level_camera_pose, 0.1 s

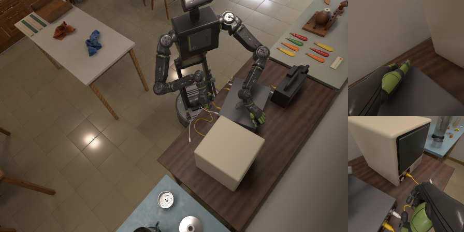R 80 1330 811, 52 85 1, -32 21 -92, 10, tips 17 29 106, 18 65 108, 6 43 74, -10 40 66, -21 39 59. L 349 1439 704, -1 98 -21, -74 13 66, 0, tips 64 -96 80, 23 -89 106, 5 -85 111, -13 -80 106, -32 -74 92. Base. Camera 1501, -12 87 48, 99 14 0
R520833453552585501468521408010t500500500i500500500m500500500r500500500l500500500 L587860426499598479426513566000t500500500i500500500m500500500r500500500l500500500 B500500500

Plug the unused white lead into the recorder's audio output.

R520832453553585501468521408011i500500501 L583860428498598478427514567000i500514496m500501500r500501500l500509497
